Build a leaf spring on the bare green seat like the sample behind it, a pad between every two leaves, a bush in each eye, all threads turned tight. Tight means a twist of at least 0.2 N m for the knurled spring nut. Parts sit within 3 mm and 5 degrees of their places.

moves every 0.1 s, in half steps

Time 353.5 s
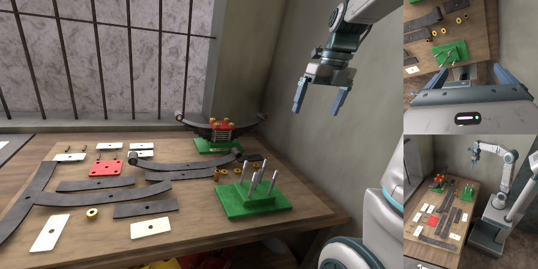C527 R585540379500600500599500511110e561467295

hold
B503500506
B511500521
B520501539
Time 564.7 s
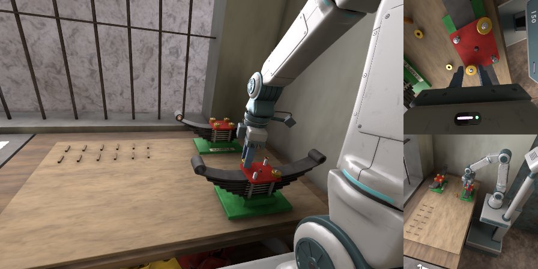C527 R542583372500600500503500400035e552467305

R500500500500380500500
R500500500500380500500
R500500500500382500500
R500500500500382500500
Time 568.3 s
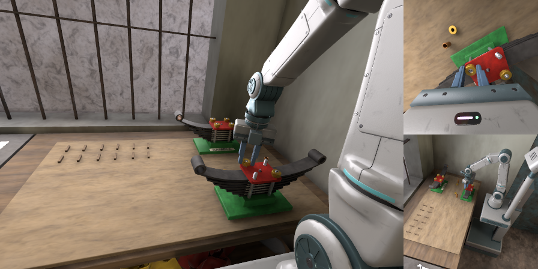C527 R543583372500600500597500474026e553467305

R500500496500622500500
R500500496498620502500
R500500496498620502500
R500500496500622500500
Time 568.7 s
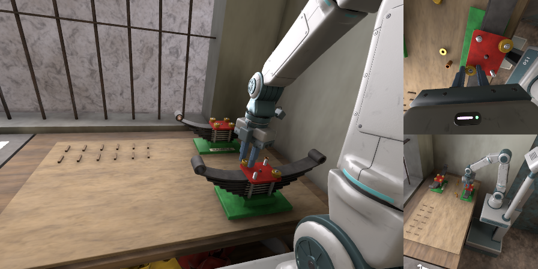C527 R543583372500600500546500411026e552467305

R500500496500622500500
R498500498500620500500
R498500498500620500500
R498500498500622502500
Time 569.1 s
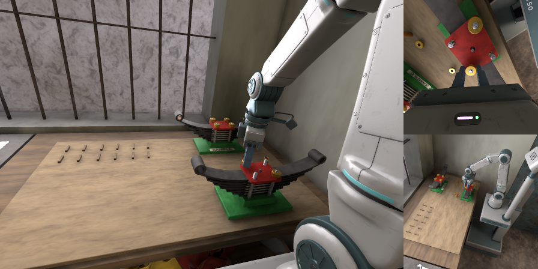C527 R543583372501600500465500406026e552467305

R498500498500622502500
R498500498500614500500
R500500498498574500500
hold
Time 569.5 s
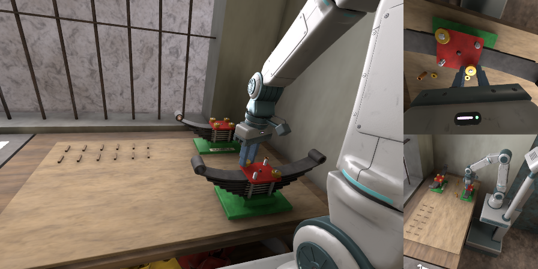C527 R543583372500600500416500446026e551467304

R500500500500506500500
hold
hold
R500500500500454500510
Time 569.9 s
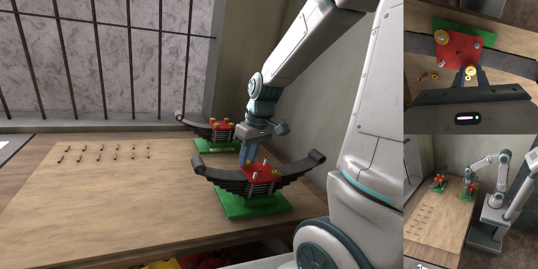C527 R543583372500600500416500445026e551467305

R500500500500406500508
R500500500500382500500
R500500500500382500500
R500500500500382500500
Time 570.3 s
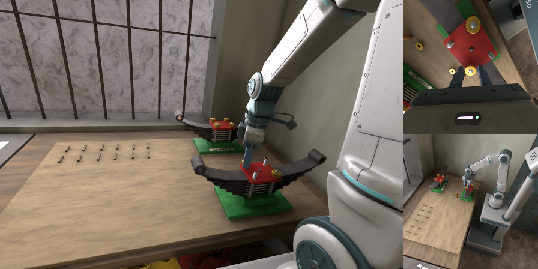C527 R543583372500600500482500402034e551467305

R500500500500382500500
R500500500500382500500
R500500500500380500500
R500500500500380500500
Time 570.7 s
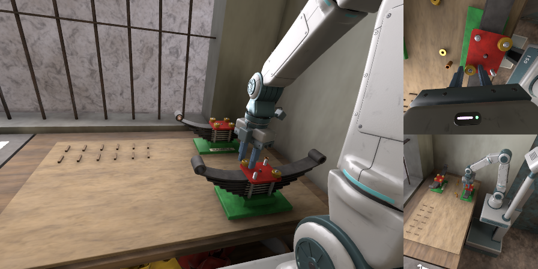C527 R543583372500600500561500421034e552467305

R500500500500380500500
R500500500500382500500
R500500500500382500500
R500500500500382500500
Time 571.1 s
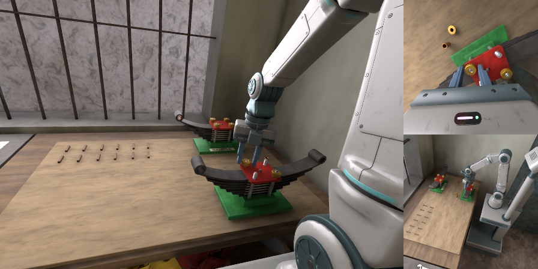C527 R543583372500600500600500492034e552467305

R500500500500380500500
R500500500500380500500
R500500500500380500500
R500500500500382500500
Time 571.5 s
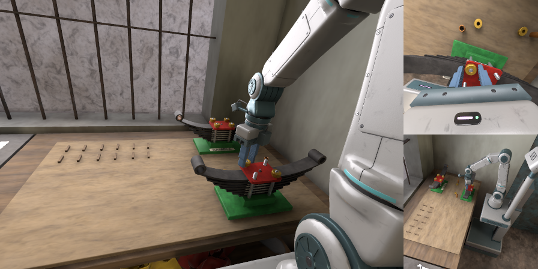C527 R543583372500600500572500569034e553467305

R500500500500382500500
R500500500500382500500
R502500500500380498500
R500498500500380500500
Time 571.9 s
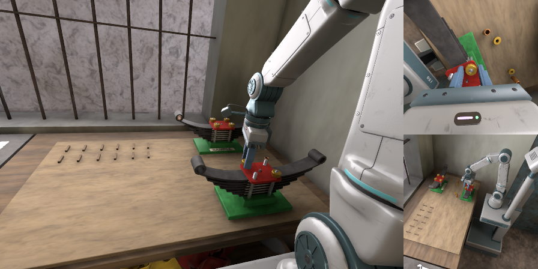C527 R543583372500600500497500600034e553467305

R500498500500380500500
R500500500500382500500
R502500500502390500500
R500500500500428500500
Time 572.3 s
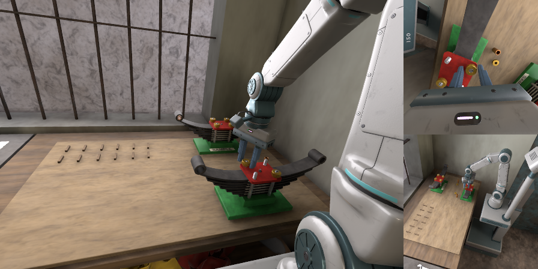C527 R543583372500600500427500568034e554467305

R500500500500472500487
hold
R502500498500510500500
R502500498500548500500
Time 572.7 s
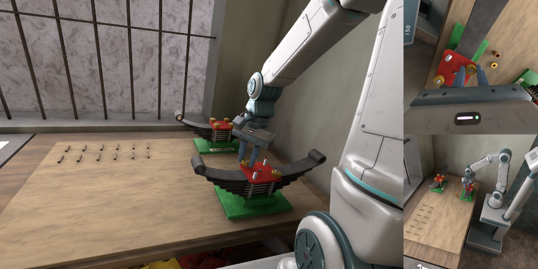C527 R543583372500600500427500568026e554467305

R502500498500590500494
R502500498500614500500
R502500498500620500500
R502500498500622500500
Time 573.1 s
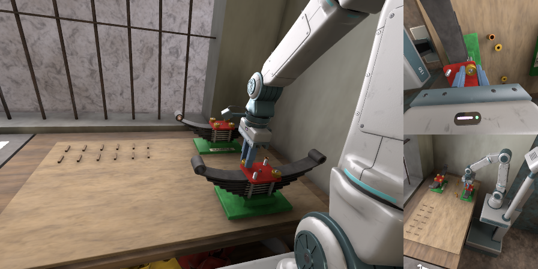C527 R543583372500600500495500600026e553467305

R502500498500622500500
R502500498500622500500
R502500498500620500500
R502500498500620500500
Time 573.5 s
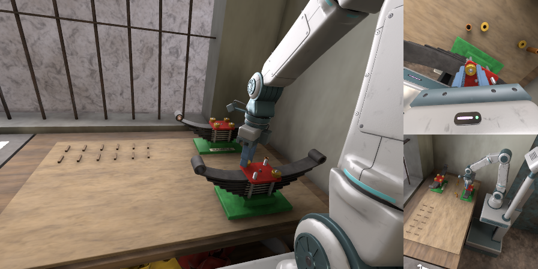C527 R543583372500600500571500570026e553467305

R502500498500620500500
R500500498498622500500
R500500498498622500500
R500500498500620500500
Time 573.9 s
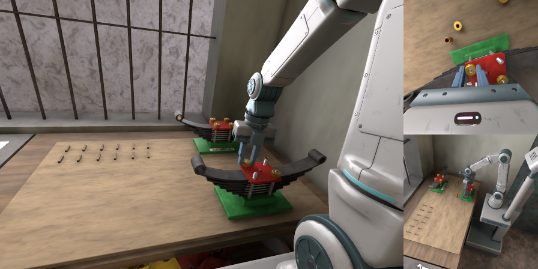C527 R543583372500600500600500493026e552467305

R500500498500618500500
R500500498500618500500
R500500498500620502500
R500500498500620502500
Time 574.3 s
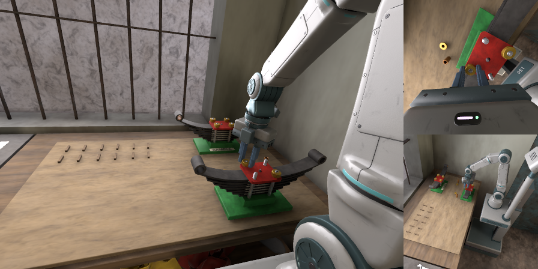C527 R543583372500600500562500422026e552467305

R500500498500618500500
R500500498500618500500
R500500498500620500500
R500500498500620500500
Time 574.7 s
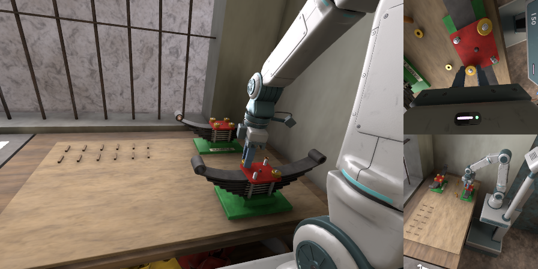C527 R543583372500600500483500401026e551467305

R500500498500618500500
R500500498500618500500
R500500498500612502500
R500500498500572502500
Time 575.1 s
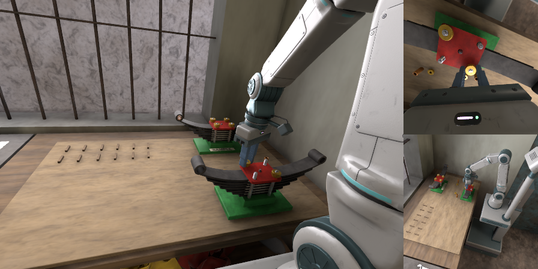C527 R543583372500600500418500442026e551467305

R500500498500530500500
hold
hold
R500500498500452500510
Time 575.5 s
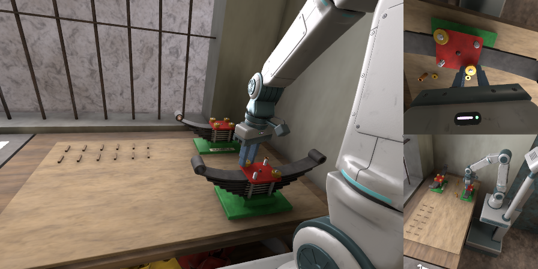C527 R543583372500600500416500446028e551467305

R500500498500406500509
R500500500500382500500
R500500500500382500500
R500500500500380500500
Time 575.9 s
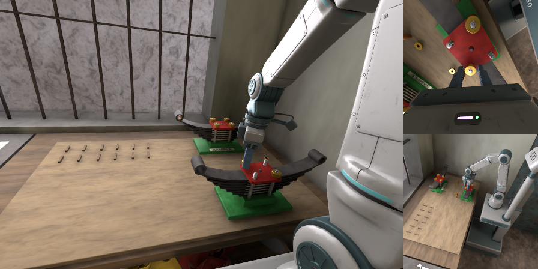C527 R543583371500600500482500402035e551467305

R500500500500380500500
R500500500500380500500
R500500500500382500500
R502500500500382500500
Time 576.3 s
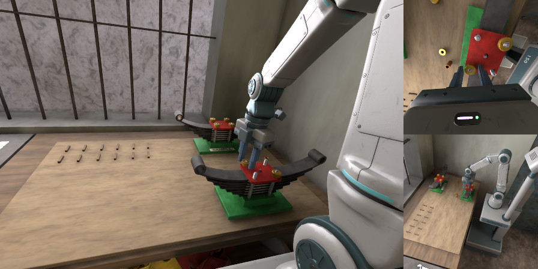C527 R543583371500600500561500421035e552467305

R502500500500382500500
R500500500500380500500
R500500500502380500500
R500500500502380500500
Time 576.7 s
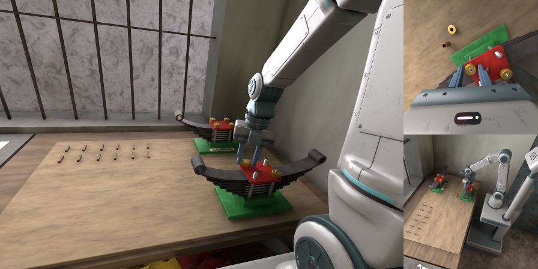C527 R543583371500600500600500492035e552467305

R500500500500382500500
R500500500500382500500e510500503
R500500500500382500500
R502500500500382500500
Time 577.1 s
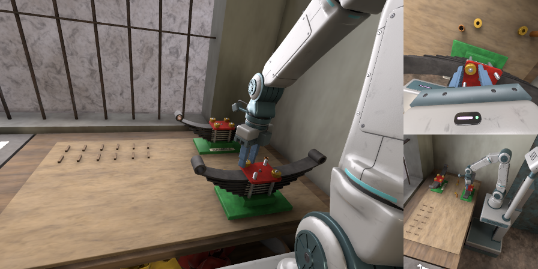C527 R543583371500600500573500569035e554467305

R498500500500380500500
R500500500500380500500
R500500500500380500500
R500500500500382500500
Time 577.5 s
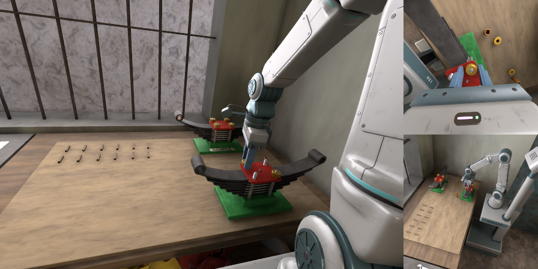C527 R543583371500600499497501600035e554467306

R500500500502382500500
R500500500502382500500
R500498500500388500500
R500500500500428500500
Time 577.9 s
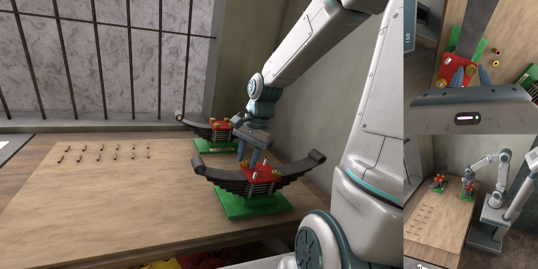C527 R543583371500600500427500568035e555467305

R502500500500472500487
hold
R500500500500508500500
R502500498500548500500
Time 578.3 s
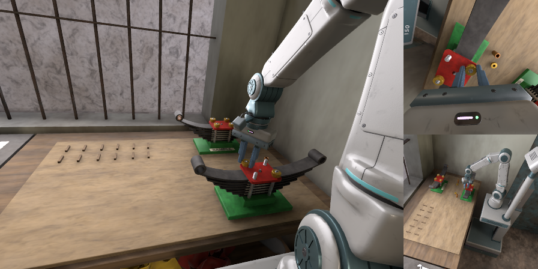C527 R543583372500600500426500568026e555467305

R502500498500590500500
R502500498500616500494
R502500498500622500500
R502500498500622500500
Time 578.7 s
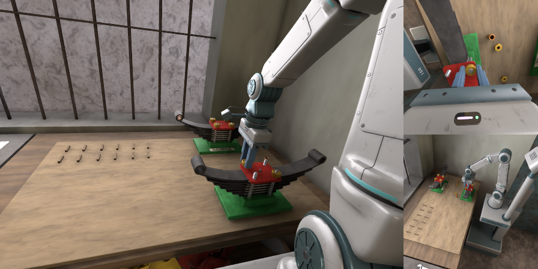C527 R543583372500600500496500600026e554467305

R502500498498620500500
R502500498498620500500
R502500498500622500500
R502500498500622500500
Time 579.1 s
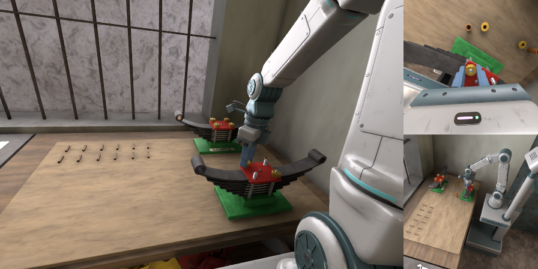C527 R543583372500600500571500570026e553467305

R502500498500622500500
R500500496498620500500
R500500496498620500500
R500500496500622500500
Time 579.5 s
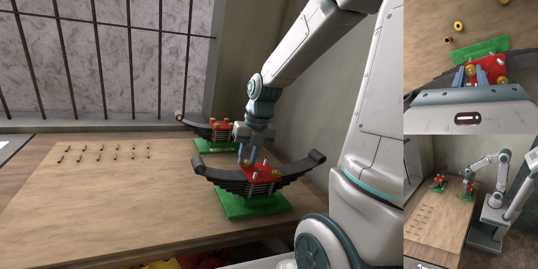C527 R543583372500600500600500495026e553467305

R500500496500622502500
R500500496500620502500
R500500496498620502500
R500500496498622500500
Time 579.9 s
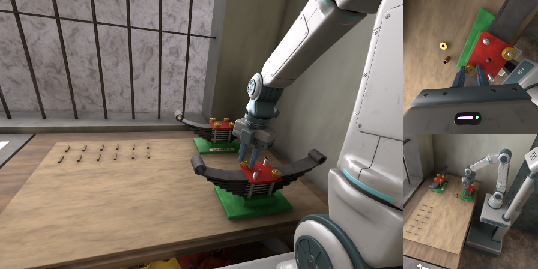C527 R543583372500600500563500422026e552467305

R500500498498622500500
R500500498500622500500
R500500498500620500500
R500500498500620500500
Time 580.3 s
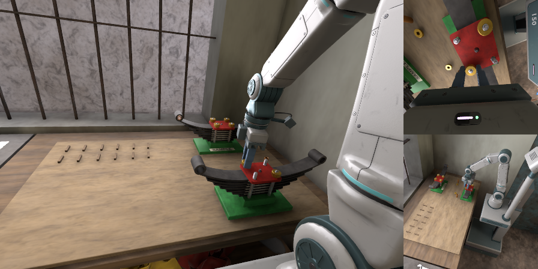C527 R543583372500600500484500401026e552467305

R500500498500620500500
R500500498500618500500
R500500498500610500500
R500500498500572500500
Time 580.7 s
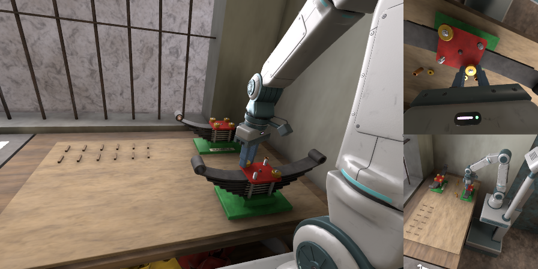C527 R543583372500600500419500442026e551467305

R500500498500530500500
hold
hold
R500500498500454500510
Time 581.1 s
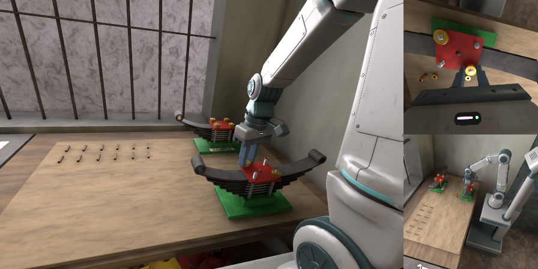C527 R543583372500600500416500446026e551467305

R500500498500406500508
R500498500500382500500
R500498502500380500500
R500500500500380500500
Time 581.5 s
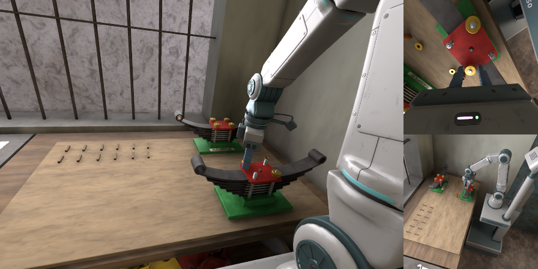C527 R543583372500600500482500402034e551467305

R500500500500380500500
R500500500500382500500
R500500500500382500500
R500500500500382500500
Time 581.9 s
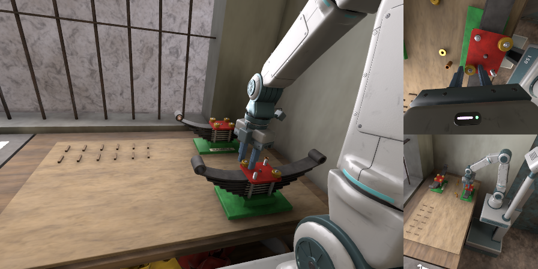C527 R543583371500600500561500421034e552467305

R500500500500380500500
R500500500500380500500
R500500500500380500500
R500500500500382500500
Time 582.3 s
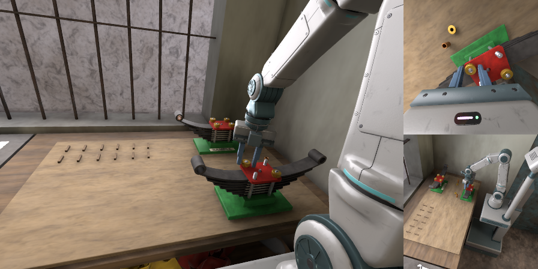C527 R543583371500600500600500493034e552467305

R500500500500382500500
R500500500500382500500
R500500500500380500500
R502500500500380498500
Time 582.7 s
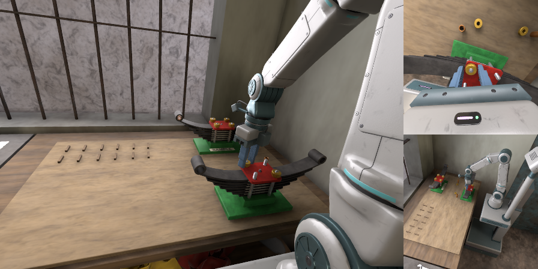C527 R543583371500600500572500569034e553467305

R500500500500380498500
R500500500500382500500
R500500500500382500500
R502500500500382500500
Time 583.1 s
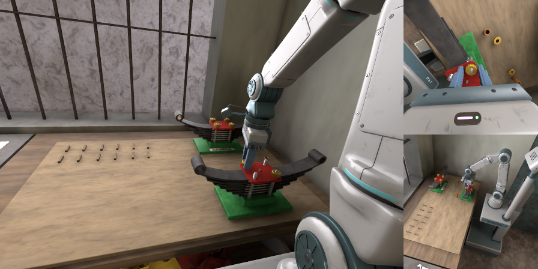C527 R543583371500600500497500600034e553467305

R500500500500380500500
R500500500500380500500
R500500500500388500500
R500500500500428500500
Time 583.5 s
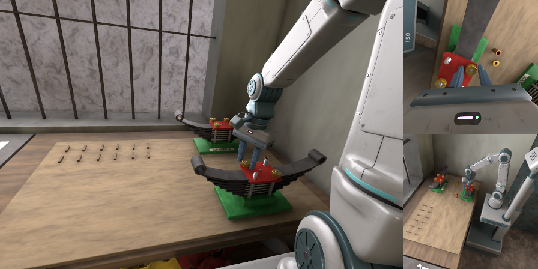C527 R543583371500600500427500568034e554467306

R500500500500472500487
hold
R502500498500510500500
R502500498500548500500
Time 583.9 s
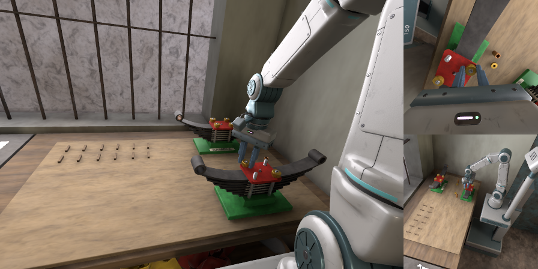C527 R543583372500600500427500568026e554467306

R502500498500590500494
R502500498500616500500
R502500498500622500500
R502500498500622500500
